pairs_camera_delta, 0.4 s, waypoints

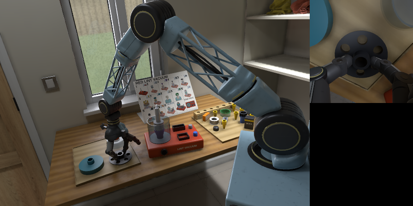R -181 261 1101, 10 91 40, 60 -37 71, 33, tips 0 -30 176, 30 115 164, 0 26 177, -30 115 164. Base. Camera 699, -10 -91 -40

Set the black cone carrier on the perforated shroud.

position x=-2 y=-59 z=-25 rotation rx=+0.1 ry=+0.0 rz=+0.0 grip=-15 thumb thumb_x=+0 thumb_y=+9 thumb_z=-2 index index_x=+0 index_y=-13 index_z=+9 middle middle_x=+0 middle_y=-13 middle_z=-4 ring ring_x=+0 ring_y=-13 ring_z=+9 | base forward=+0 left=+0 turn_left=+0.1
